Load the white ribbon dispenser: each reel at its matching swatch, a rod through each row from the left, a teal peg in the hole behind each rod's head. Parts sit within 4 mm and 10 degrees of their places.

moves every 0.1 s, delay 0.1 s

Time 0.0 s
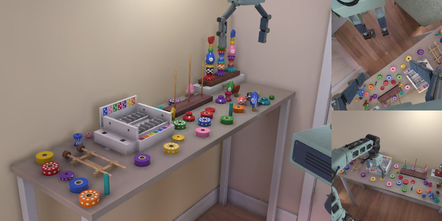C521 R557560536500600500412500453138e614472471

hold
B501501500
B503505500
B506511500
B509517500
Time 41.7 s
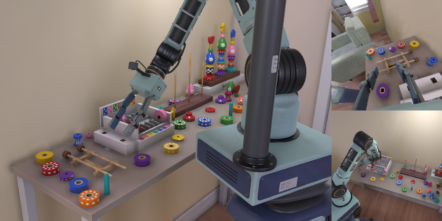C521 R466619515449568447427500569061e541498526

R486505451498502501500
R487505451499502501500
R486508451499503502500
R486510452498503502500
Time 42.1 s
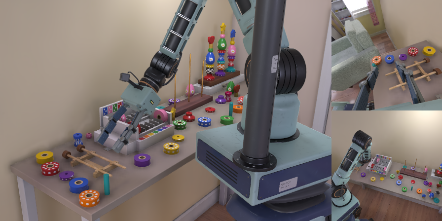C521 R460622490446566448430500572061e539499526

R487514453498503502500
R487518455498503502500e501544537
R490521463e490543528
R493524472498501501500e472528508
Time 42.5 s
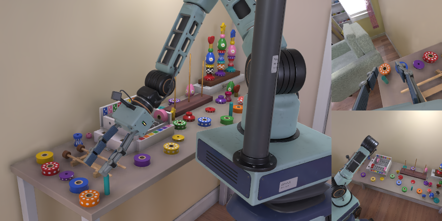C521 R455629472443563448433500574061e538510535

R496520484e472514497
R498514495e483508498
R499507500e493504500
R499504500e496502500
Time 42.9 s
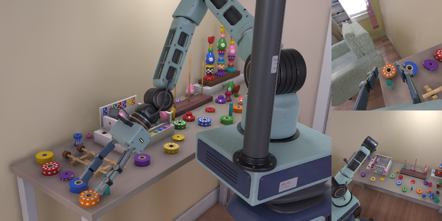C521 R454636466442562447433501574061e528518537

Re498500500
hold
hold
R500500500
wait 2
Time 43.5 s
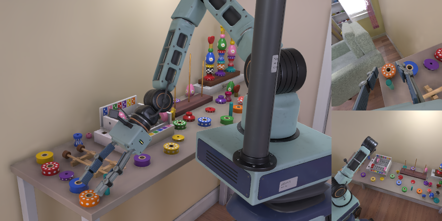C521 R454637466442562447433501574061e527519537

R500505501
R499510501
R499513500
R500514500
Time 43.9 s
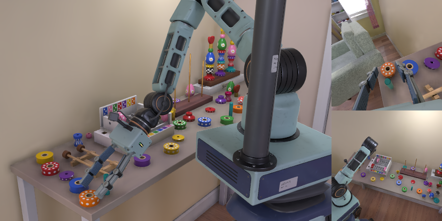C521 R454640466442562447433501574061e526521537

R500511500
R500507500500501500485
hold
R500501500501500500500
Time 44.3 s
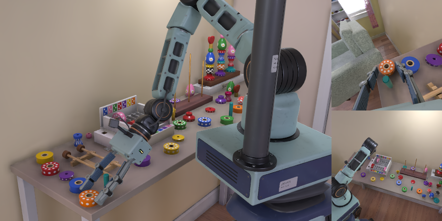C521 R454644466442562448434501575056e523525538

hold
hold
hold
hold
R500494500e507497502
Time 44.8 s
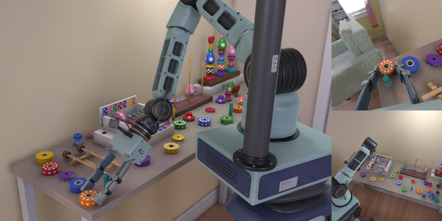C521 R454644466442562448434500575052e522524537

R500484501e512487499
R502469504503500498500e517467488
R505459507506500496500e527452481
R511459516509501494500e539451480
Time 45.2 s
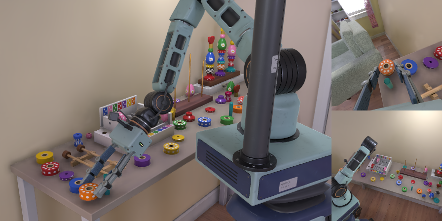C521 R454634468443565450434499575052e530511532

R516464524512501492500
R520472532514501490500e565496514
R522478541515501490500e564510521
R524484545514501490500
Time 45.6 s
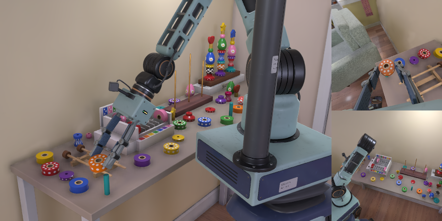C521 R461621477451579464435494575052e549502532

R525491544514501489500
R523494545515501488500
R521495546514501488500
R518496547514501488500
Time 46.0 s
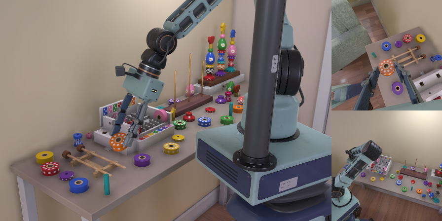C521 R471616497464592484434487574052e564500532

R516496549515501488500
R512496550515500488500
R509496550515500488500
R507497551515501488500
